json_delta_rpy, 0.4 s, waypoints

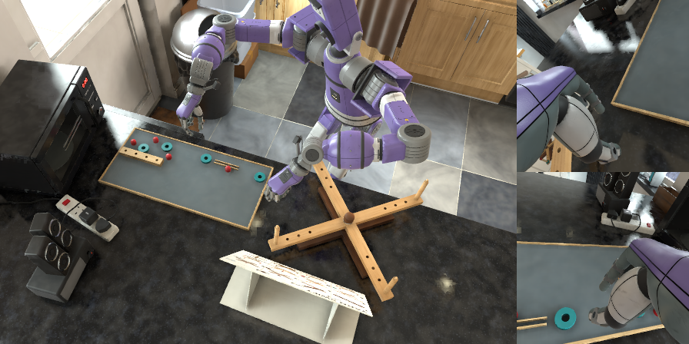R 597 -180 143, 0 30 -95, 100 2 0, 16, tips 15 25 125, 15 68 125, 6 44 74, -10 40 66. L 542 217 132, 0 -1 -100, -98 18 0, 31, tips 15 -15 124, 15 -79 126, 6 -44 74, -10 -40 66. Base. Camera 1072 738 1345, -37 -43 -82, -77 64 1

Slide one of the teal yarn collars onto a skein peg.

{"right": {"position": {"x": 0.1, "y": 0.0, "z": -0.4}, "thumb": {"thumb_x": 0.2, "thumb_y": -0.1, "thumb_z": 0.0}, "index": {"index_x": -0.1, "index_y": -0.3, "index_z": -0.1}, "middle": {"middle_x": -0.2, "middle_y": -0.3, "middle_z": -0.1}, "ring": {"ring_x": 0.0, "ring_y": 0.2, "ring_z": -0.1}}, "left": {"position": {"x": 22.2, "y": -137.7, "z": -30.2}, "rotation": {"roll": -9.4, "pitch": 1.6, "yaw": 0.3}, "grip": 0.32, "thumb": {"thumb_x": 0.1, "thumb_y": 0.2, "thumb_z": 0.0}, "index": {"index_x": 0.0, "index_y": -0.1, "index_z": 0.0}, "middle": {"middle_x": 0.0, "middle_y": 0.0, "middle_z": 0.1}, "ring": {"ring_x": 0.0, "ring_y": -0.2, "ring_z": -0.1}}}
